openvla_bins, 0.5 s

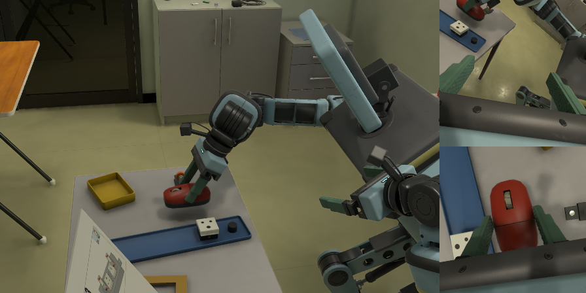R -78 104 1178, -53 80 29, -26 -48 84, 60. L 244 76 915, -42 -2 91, 81 -47 37, 107. Camera 734, 3 -87 -48

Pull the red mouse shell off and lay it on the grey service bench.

157 119 109 130 64 92 116 100 135 154 142 129 153 229
